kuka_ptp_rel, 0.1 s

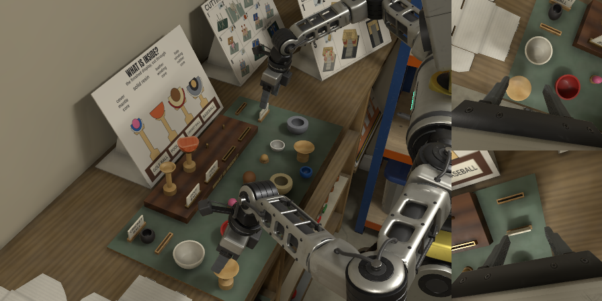R joints 98 51 -114 93 -95 66 52, 508 -287 71, 17 -3 -98, -16 -99 0, 72. L joints 95 80 -106 119 71 -65 -135, 423 347 98, 34 1 -94, 1 -100 0, 70. Torso joints 453. Base. Camera 176 1004 992, 26 -71 -65, -94 -35 0

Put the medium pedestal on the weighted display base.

R: PTP_REL {A1 -0.38, A2 -1.48, A3 0.40, A4 -1.00, A5 0.22, A6 -0.04, A7 -0.30}
L: PTP_REL {A1 -0.06, A2 1.87, A3 0.13, A4 0.82, A5 -0.22, A6 -0.14, A7 -0.16}
SET_base({forward 0.0, left 0.0, turn_left -0.83})
